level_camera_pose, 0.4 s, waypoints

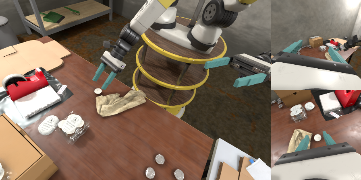R -104 517 481, -47 74 -48, -71 0 70, 58. L 311 270 340, -95 7 -32, -29 26 92, 110. Camera 586, 10 75 66, 99 -13 0
R474629370453574452429500570058 L578568335405507468471526592110

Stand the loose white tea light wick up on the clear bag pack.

R472637371453574452429500570050
